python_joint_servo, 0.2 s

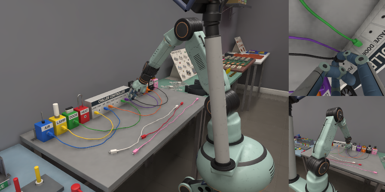R joints 13 16 111 44 15 -55, 546 -92 865, 53 2 -85, 85 4 53, 18, tips 0 28 102, 12 1 144, -11 2 143. Torso joints 149. Base. Camera -253 933 1354, 53 -77 -34, -82 -57 1
arm.servo_j([0.226, 0.276, 1.944, 0.770, 0.254, -0.959])
arm.gripper.move(0.018)
arm.move_thumb(0.000, 0.028, 0.102)
arm.move_index(0.012, 0.001, 0.144)
arm.move_middle(-0.011, 0.002, 0.143)
torso.move(0.149)
base.move(0.000, 0.000, 0.000)

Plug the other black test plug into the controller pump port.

arm.servo_j([0.243, 0.285, 1.940, 0.844, 0.253, -1.029])
arm.gripper.move(0.003)
arm.move_index(-0.009, 0.000, 0.132)
arm.move_middle(0.009, 0.001, 0.132)
